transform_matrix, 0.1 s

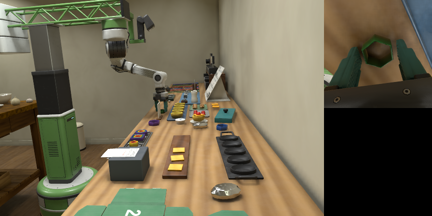R 533 256 23, 0 0 -100, 93 -37 0, 56. Base. Camera 772 -1486 386, -13 97 -20, 99 12 -6
matrix: 0.372 0.928 0.000 0.533 0.928 -0.372 -0.002 0.256 -0.002 0.001 -1.000 0.023; gripper: 0.056
base: 0.000 0.000 0.000

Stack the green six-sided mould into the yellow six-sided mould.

matrix: 0.372 0.928 0.000 0.533 0.928 -0.372 -0.002 0.257 -0.001 0.001 -1.000 0.022; gripper: 0.038
